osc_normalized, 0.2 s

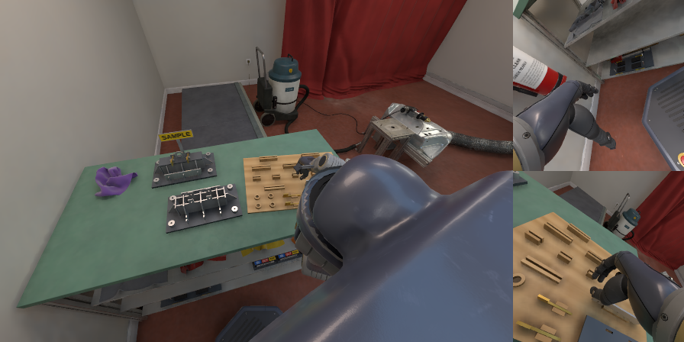R 342 -596 958, 11 1 -99, 80 -59 9, 15, tips 15 32 124, 23 62 125, 7 62 125, -10 40 66, -21 39 59. L 91 271 616, 0 0 -100, -100 0 0, 96, tips 15 12 123, 21 -106 124, 4 -106 125, -13 -107 122, -28 -104 102. Base. Head -45 48. Camera 87 -56 1605, 48 -47 -74, -70 -71 0

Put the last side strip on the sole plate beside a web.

[-0.171, -0.217, -0.020, 0.013, -0.009, -0.021, 0.69, 0.000, 0.000, 0.000, 0.000, 0.000, 0.000, 0.000, 0.000, 0.000, 0.000, 0.000, 0.000, 0.000, 0.000, 0.000, 0.000, 0.000, 0.000, 0.000, 0.000, 0.000, -1.00, 0.000, 0.000, 0.000, 0.000, 0.000, 0.000, 0.000, 0.000, 0.000, 0.000, 0.000, 0.000, 0.000, 0.000, 0.000, 0.000, 0.000, 0.000, 0.000, 0.000]
